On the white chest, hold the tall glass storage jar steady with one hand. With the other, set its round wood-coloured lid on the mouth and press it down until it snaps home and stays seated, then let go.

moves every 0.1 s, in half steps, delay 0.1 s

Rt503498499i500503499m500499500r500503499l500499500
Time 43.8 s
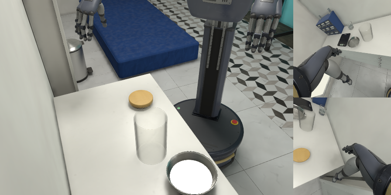C539 R450607476500600500461500408096t515488623i521606624m504606625r487607622l472604602e451544577 L576595429500600500539500592096t515512623i521394624m504394625r487393622l472396602e661575448

Rt501488495i501510496m500485501r499513495l500491505
Rt500488495m500483501l500492504
Ri501509496m499486502
Ri501506497m499483499l501497501
Rm500483498
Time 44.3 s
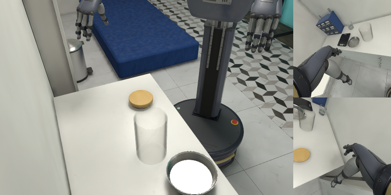C539 R450607476500600500461500408096t516476618i522617619m503587627r487619617l473593608e451544577 L576595429500600500539500592096t515512623i521394624m504394625r487393622l472396602e661575448

Rm500483497
Rm501484496l499503499
Rm501485495
Rm501485494
Rm501486493
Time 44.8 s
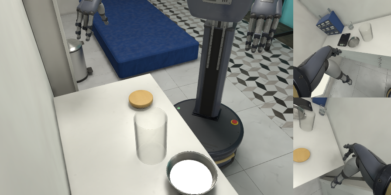C539 R450607476500600500461500408096t516475618i523618618m504560620r487619617l472595607e451544577 L576595429500600500539500592096t515512623i521394624m504394625r487393622l472396602e661575448

Rm501487492
Rm500488492
Rm500489493
Rm499492495 Lt500501499i500498499
Lt500508497i500491496m500495498r500498499
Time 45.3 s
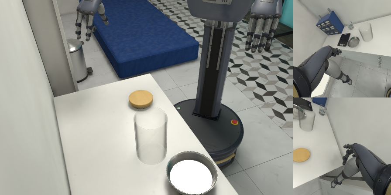C539 R450607476500600500461500408089t516476618i523618618m505541609r487619617l472595607e451544577 L576595429500600500539500592096t515512623i521394624m504394625r487393622l472396602e661575448

Rm500498499 Lt499515492i500484491m500490494r500492495l499495497
Lt501520487i500478485m500481487r500485490l499489492
Lt501517487m500481486r500483488l498482484
Lt499510491i500490490m500487490l499487487
Lt499506494i500495494m500494494r500492494
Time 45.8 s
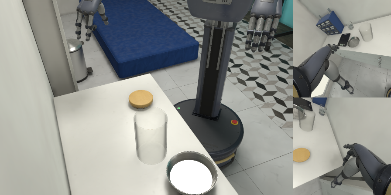C539 R450607476500600500461500408088t516476618i523618618m505539608r487619617l472595607e451544577 L576595429500600500539500592096t516535609i521372610m504372610r487375609l470379589e661575448

Lr500494495l499495494
Lm500499499l500498497
R504504507498502501500 L497504497501500502500l500498498
R511510516496502499500 L491510490502500508500l500499499
R522518531493506498500 L480520481506498513500l500499500
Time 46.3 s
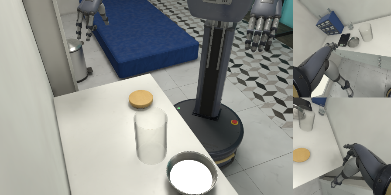C539 R451608477500600498460499408088t516476618i523618618m505539608r487619617l472595607e451545580 L575596428497600501539500592096t515536607i521370607m504370608r487369605l469375583e662577448

R531528549489510497500 L469532472507498519500
R533530549486510496500 L467534472508498521500
R528526533491508496500 L472528477506498519500
R521522523495506497500 L477522479504498515500
R521522521496506499500 L481522478504500515500
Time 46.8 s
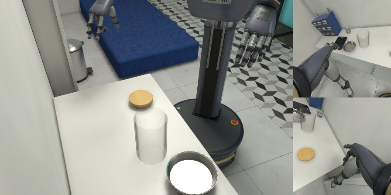C539 R459616488503599488452491413088t516476618i523618618m505539608r487619617l472595607e448563593 L566604421479598508537501593096t515536607i521370607m504370608r487369605l469375584e661584448

R523520521494508500500e497564524 L479524479504500515500
R523522514496508499500e493594506 L477524479504498515500
R524528503498510499500e493642481 L475524480506498515500
R522532498499512498500e499632467 L474528476507498517500
R524528491499512498500e501588462 L474528474505498517500
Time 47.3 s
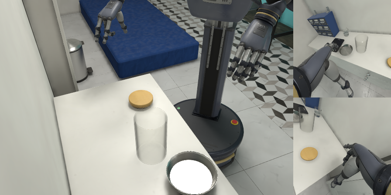C539 R465622490503599484445488418088t516476618i523618618m505539608r486620617l472595607e446592592 L559610415466593512536501593096t515536607i521370607m504370608r487369605l469375584e661590448

R528538481504516499500 L471532471506498519500
R533546463506520500500 L463540467509498524500
R538554445508524500500 L455548459511498530500
R543562431510528499500 L451554452511498532500
R547564426510530499500 L448558450512496534500e472548504
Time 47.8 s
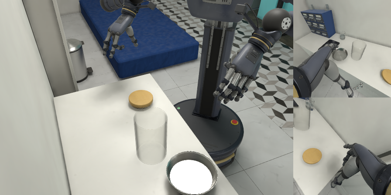C539 R474636479501599489428493431088t516476618i523618618m505539608r486620617l472595607e452621565 L547621405445581519535501594096t515536607i521370607m504370608r487369605l469375584e656601449

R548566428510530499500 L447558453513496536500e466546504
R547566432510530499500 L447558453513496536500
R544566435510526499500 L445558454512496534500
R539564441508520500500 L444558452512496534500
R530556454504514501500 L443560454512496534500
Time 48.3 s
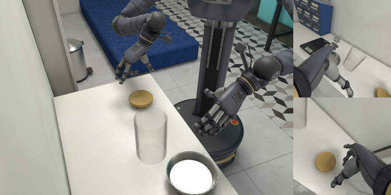C539 R488656459500600500412500452088t516476618i523618618m505539608r486620617l472595607e469634538 L530638390419553526531501595096t515536607i521370607m504370608r487369605l469375584e642615450

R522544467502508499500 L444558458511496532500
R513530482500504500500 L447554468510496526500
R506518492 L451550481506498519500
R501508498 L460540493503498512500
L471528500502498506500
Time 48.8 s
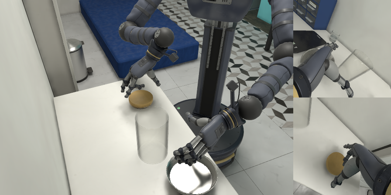C539 R490662455500600500411500454088t516476618i523618618m505539608r486620617l472595607e474637534 L518650384411535528529500596096t515536607i521370607m504370608r487369605l469375584e618627456

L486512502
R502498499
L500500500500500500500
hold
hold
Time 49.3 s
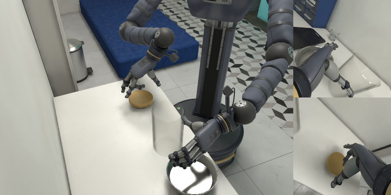C539 R491662455500600500411500454088t516476618i523618618m505539608r486620617l472595607e474637534 L516652384410534528529500596096t516537606i521370607m504370608r487369605l469375584e615627457

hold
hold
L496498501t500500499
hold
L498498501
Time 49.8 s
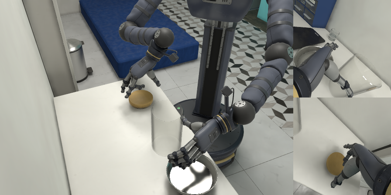C539 R491662455500600500411500454088t516476618i523618618m505539608r486620617l472595607e474637534 L515652385410534527529500596096t514537605i521370607m504370608r487369605l469375584e615627457

Lt501499500
hold
Lt502499501
hold
R500506500 L502500506
R498516501 L504500513
R498526501 L506500527
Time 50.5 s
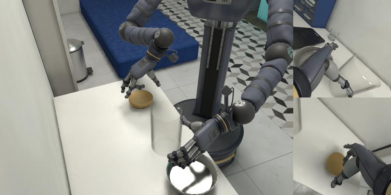C539 R490664455500600500411500454088t516476618i523618618m505539608r486620617l472595607e475637534 L516652386410534527529500596096t516536606i521370607m504370608r487369605l469375584e617628457

R500532500e498504509 L507500540
R500534500 L502502543t499500500
R498532499 L488502537
R498524499 L478504525
R499514498 L475502515
